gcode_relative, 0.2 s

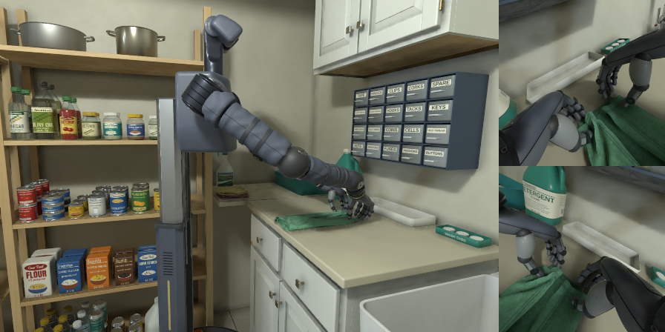R 611 93 932, -13 32 -94, 79 61 9, 29, tips 15 25 124, 21 68 126, 4 68 125, -12 69 122, -28 71 109. L 576 176 924, 13 -32 -94, -98 -16 -8, 28, tips 15 -26 124, 21 -68 126, 4 -69 126, -12 -69 122, -28 -71 109. Base. Camera 288 -1078 1286, -9 99 -13, 100 10 1

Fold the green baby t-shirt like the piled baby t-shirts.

T1 G91 G1 X-0.4 Y0.0 Z-2.1 A0.0 B0.0 C0.0 S28.7
T2 G91 G1 X0.0 Y0.0 Z0.0 A0.0 B0.0 C0.0 S29.6
T2 M100 (thumb) -1.0 0.8 0.7
